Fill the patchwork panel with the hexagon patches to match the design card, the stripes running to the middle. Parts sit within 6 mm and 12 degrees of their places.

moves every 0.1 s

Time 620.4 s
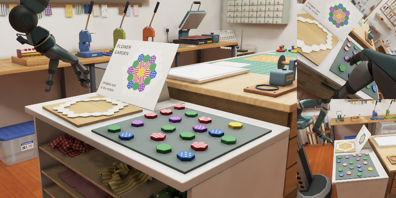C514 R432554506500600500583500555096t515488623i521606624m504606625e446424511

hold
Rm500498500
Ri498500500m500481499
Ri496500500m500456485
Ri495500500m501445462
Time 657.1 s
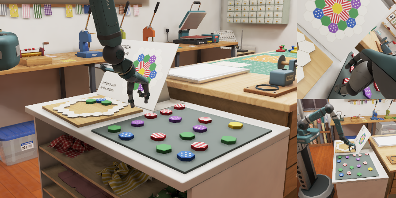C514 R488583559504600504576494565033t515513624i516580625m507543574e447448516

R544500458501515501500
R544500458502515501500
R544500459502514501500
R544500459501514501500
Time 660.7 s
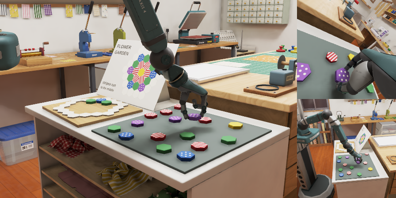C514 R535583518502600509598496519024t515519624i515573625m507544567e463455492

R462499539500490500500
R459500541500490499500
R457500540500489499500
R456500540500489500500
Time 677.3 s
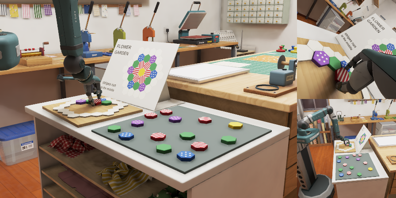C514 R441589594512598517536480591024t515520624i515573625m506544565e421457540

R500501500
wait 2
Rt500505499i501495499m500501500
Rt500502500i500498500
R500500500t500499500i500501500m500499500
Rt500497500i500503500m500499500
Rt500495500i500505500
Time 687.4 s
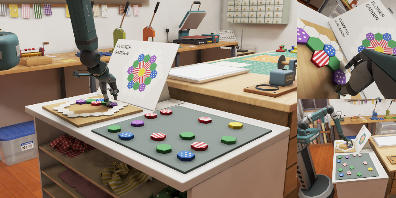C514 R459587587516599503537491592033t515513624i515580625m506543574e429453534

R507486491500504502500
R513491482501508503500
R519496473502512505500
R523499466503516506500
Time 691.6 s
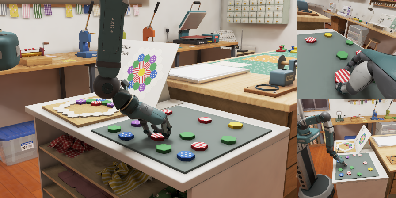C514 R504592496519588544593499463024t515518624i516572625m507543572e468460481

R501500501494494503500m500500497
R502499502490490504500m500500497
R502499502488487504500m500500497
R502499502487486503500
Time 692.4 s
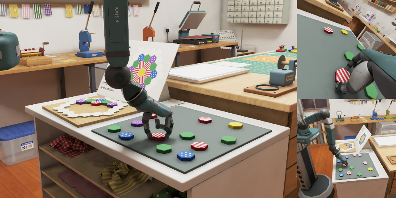C514 R504592497502599517600499498024t516519624i515573625m507544565e465453483

R500500502489484500500
R500500502490487499500
R499500502493489499500t500504500i501495500m500501499
R499500501496494500500t500501500i500498500m500501500
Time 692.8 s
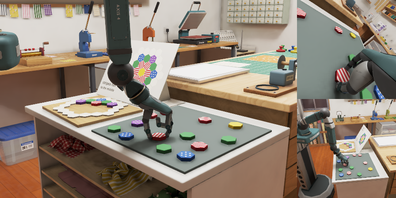C514 R504592497501600504599499516024t516519624i515573625m507544565e464452484

R500500500499498500500t500499500i500501500m500499500
R500500500500500498500t500498500i500502500m500499501
Rt499502500i500497500m500499509
R499500500500500498500t500507500i501492499m500500507
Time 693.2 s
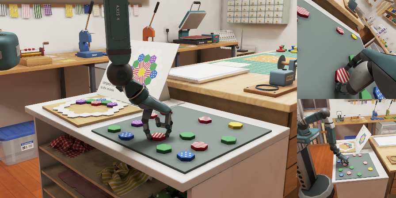C514 R504592497502600502598498520026t516517624i515575626m507543566e464453484

R500500500500500499500t500508499i501491498m500501502
Rt500508499i501492499m500500497
R500499500
R500496500m500500497
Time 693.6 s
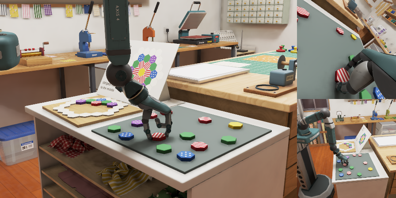C514 R504592497503600502598497520024t515519624i515572625m507543569e464453484

R500492500m500500497
R500485501
R498480504500499500500t501507499m500501498
R494482513500497499500
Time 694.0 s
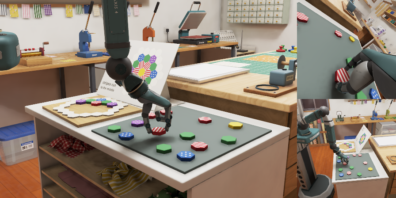C514 R504586498503600502598496520024t515519624i515572626m507543566e462447484

R489487523500494499500
R482494535500491499500
R477498544501488498500
R472500549501487498500
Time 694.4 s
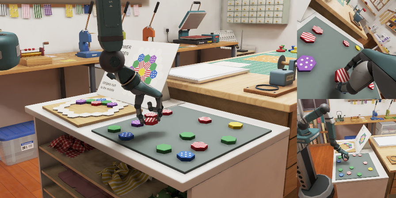C514 R498583508505600503595495530024t515519624i515572626m507544565e458444492

R471500551501486498500
R469500551501486498500
R468500551501486498500
R468500550502486498500
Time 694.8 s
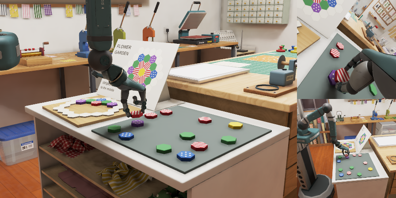C514 R484583531507600506586491551024t515519624i515572626m507544565e451445506

R467500550502486498500
R465500549502486499500
R464500549502486499500
R464500548502486499500
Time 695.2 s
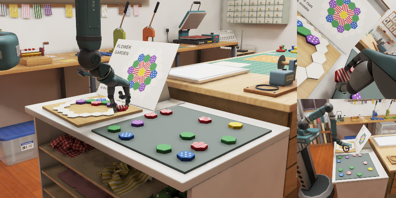C514 R472583548508599509575488565024t515519624i515572626m507544565e442446519

R463500547502486498500
R462500546502486499500
R460500545502486499500
R459500544502487499500
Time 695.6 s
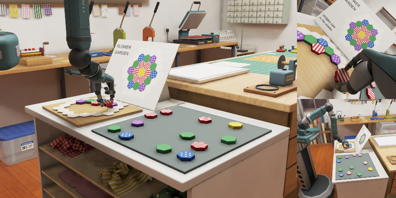C514 R454583569508599513558485580024t515519624i515572626m507544565e431447529

R459500543502487499500
R460499541502488499500
R461500537502489500500
R467502530502491500500
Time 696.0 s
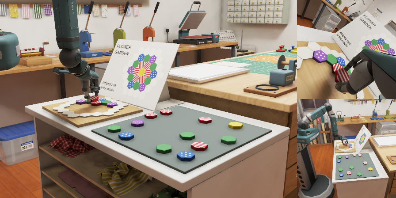C514 R438583586507598517542482589024t515519624i515572626m507544565e420449537

R475505522502493500500
R485506512
R493505506
R497503501
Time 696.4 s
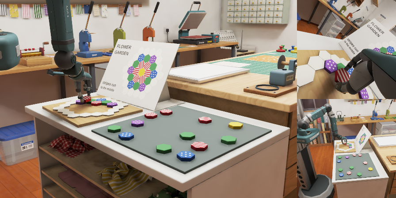C514 R431585592506598519537481591024t515519624i515572626m507544565e415452540

hold
hold
R500500500
R500500500500499500500
R500502500499499500500
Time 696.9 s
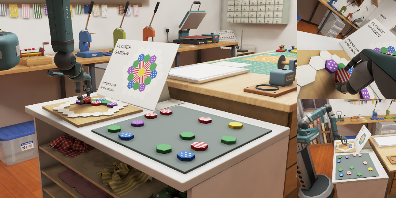C514 R431585592506598519537481591024t515519624i515572626m507544565e415452540

R499503501498499500500
R500506501
R500508501
R501508501
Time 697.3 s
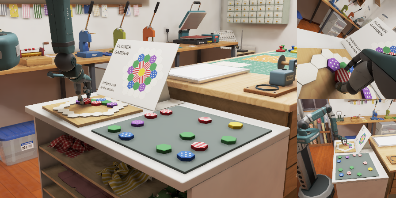C514 R431588592505598517536482592024t515519624i515572626m507544565e415454541

R500505502
R500502501
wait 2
Rt500504500i500497500
Rt500499500i500499500
Rt500498500i500502500
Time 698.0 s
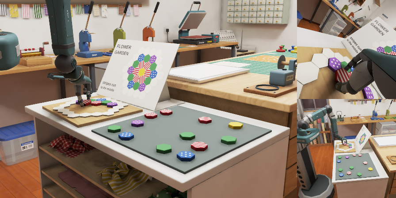C514 R430589592505598517536482592025t515518625i515573626m507544565e415455542

Rt500496500i500504500
Rt500494500i500509500m500500502
Rt500496500m500499505
Rt500499500m500500506
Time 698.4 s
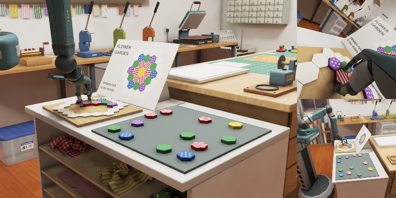C514 R431589592505598517536482592034t515513625i515580626m507544567e416456542

Rt500501500i500500499m500500506
hold
R501499500i500499500
R501495500m500500501
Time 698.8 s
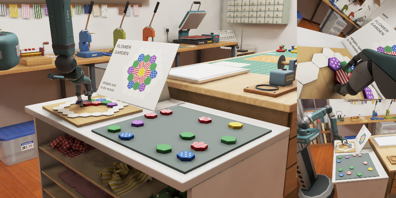C514 R431589592505598517536482592033t515513625i515580625m507544573e416455542

R500488500
R502485498
R507486495499501500500
R516490490499503499500
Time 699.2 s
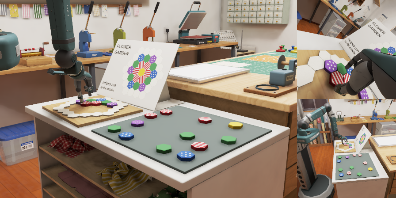C514 R432584592506598517536482591033t515514625i515580626m507544574e416450539

R527496482498505499500
R535499475497507498500
R542500469497508498500
R545500466497508497500
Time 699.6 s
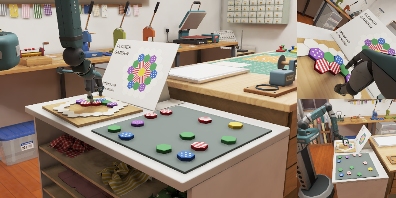C514 R446583582509599513544484588033t515514625i515580626m507544574e424448534

R546500464496509497500
R546500463496509498500
R545500461496509498500
R544500460496509497500
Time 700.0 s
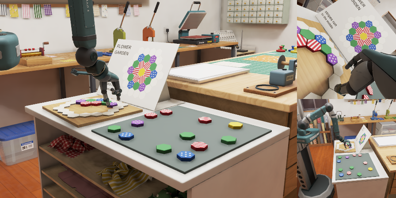C514 R465583568514599506555487583033t515514625i515580626m507544574e435447526

R543500459496509498500
R542500458496509498500
R542500458496508498500
R541500457496508498500
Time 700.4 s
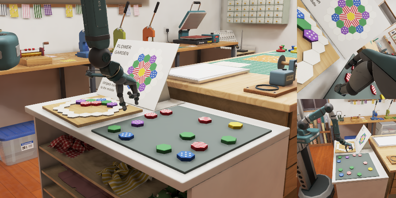C514 R482583551517599499564490576033t515514625i515580626m507544574e445447516

R540500455496508498500
R538500454496508498500
R537500454496508499500
R536500453496508499500
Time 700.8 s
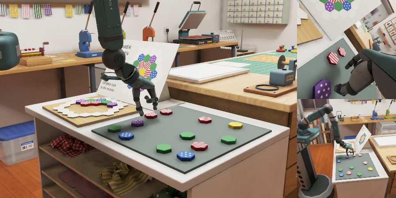C514 R496583535519598492572492569033t515514625i515580626m507544574e453447505

R536500452496508499500
R534500451496507499500
R533499450496507499500
R531500449496507499500
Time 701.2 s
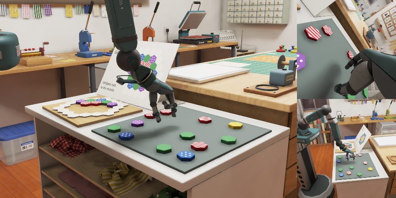C514 R513583513518597484580495560033t515514625i515580626m507544574e459448493

R530500449496507499500
R529500448496507499500
R527500447496507500500
R524501450496506500500
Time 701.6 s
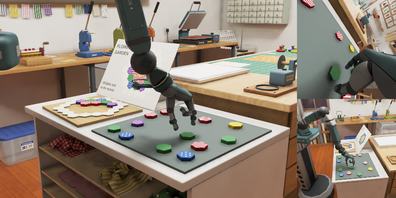C514 R525583493517596476586498552033t515514625i515580626m507544574e464450481

R521504456497506500500
R516509466498504499500
R510515477498503499500
R504517487
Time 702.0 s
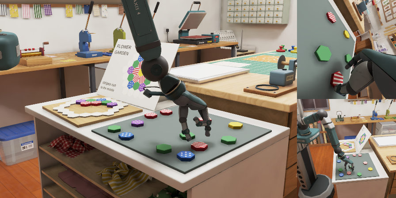C514 R533587478516595472589499546033t515514625i515580626m507544574e467455474

R501516494
R501512498
R500507500
hold
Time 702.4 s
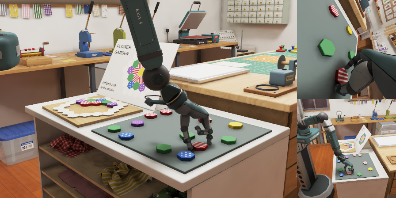C514 R533592477516595472589499546033t515514625i515580626m507544574e468459473

hold
Rt500505500i500495500
hold
Rt500505500i500495500
Rt500504500i500494500
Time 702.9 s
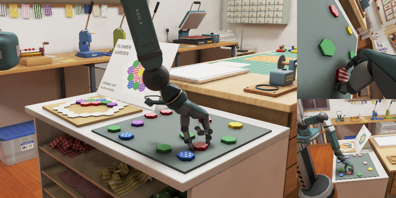C514 R533592477516595472589499546027t515517625i515576626m507544574e468459473

Rt500504500i500494500
Rt500501500i501498500
Rt500506499i501495499m500500498
Rt500507499i501494499m500500497
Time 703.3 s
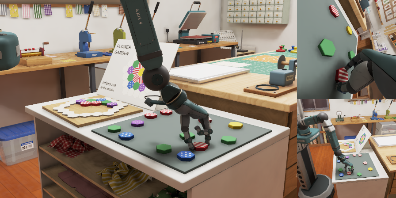C514 R533592477516595472589499546025t515519625i515573626m507544573e468459473

Rt500508499i500492499m500500497
R500500499502503501500m500500497
R500500499504506502500m500500497
R501500498507509503500m500500497
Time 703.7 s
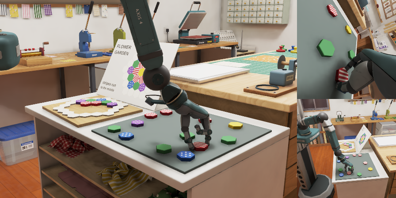C514 R533592477513596474591499542024t515519625i515573626m507544569e468459473

R501500498509512503500
R501500498510513503500m500500497
R501500498509513503500
R501500498508511502500
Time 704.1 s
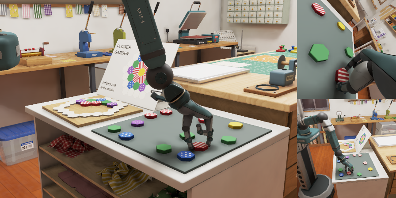C514 R533592476505599485597499525024t515519625i515573626m507544566e468459471

R500500498506508501500t501506499i501494499
R500500499t500502500i500498500
R500500500501501500500t500499500i500501500m500500501
R500500500500500499500t500496500i500503500
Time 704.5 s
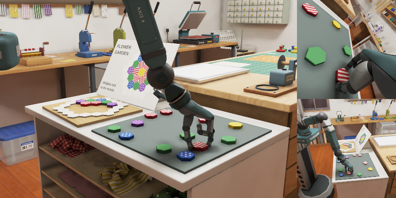C514 R533592476503599490598499518025t515519625i515574626m507544565e468459471

R499500500500500498500t500496500i500504500
hold
Rt501500500m500500503
Rm500500505
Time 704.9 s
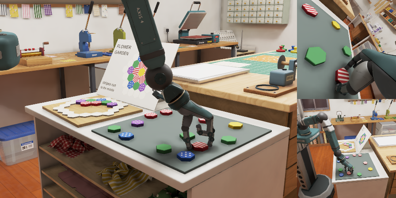C514 R533592476505599490598497518030t515515625i515578626m507544567e468459471

Rt501507500i501493500m499500507
Rt500506500
Rt500506500i500492500m500500503
Rt500502499i500495499
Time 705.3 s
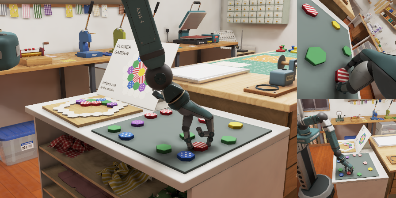C514 R533592476505599490598497518025t515519625i515574626m506544573e468459471

Rt500507499i500492498m500500498
Ri501492498m500500497
Rt501509499m500500497
Rm500500497
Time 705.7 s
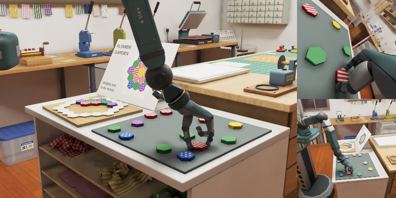C514 R533592476505599490598497518024t515518625i515572625m506544572e468459471

R500498500m500500497
R500494500
R500487501t500508499m500500497
R499480503
